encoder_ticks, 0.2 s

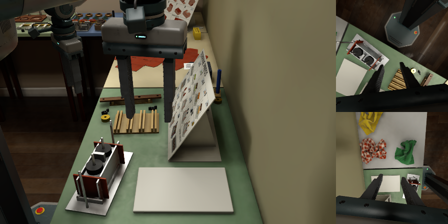R joints 111 54 -101 91 -78 95 -46, 627 -398 448, 0 0 -100, -99 13 0, 60. L joints 105 8 -111 138 86 -66 -11, 327 8 280, -1 0 -100, -66 75 1, 51. Torso joints 925. Base. Camera 694 -874 758, -6 84 -54, 100 6 -1
3305,2664,898,3084,1159,3130,1522,60,3239,2143,780,3623,3021,1291,1928,51,925,0,0,2048

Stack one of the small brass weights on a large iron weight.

3306,2665,898,3084,1159,3131,1521,60,3191,2198,692,3651,2905,1302,1797,51,925,0,0,2048
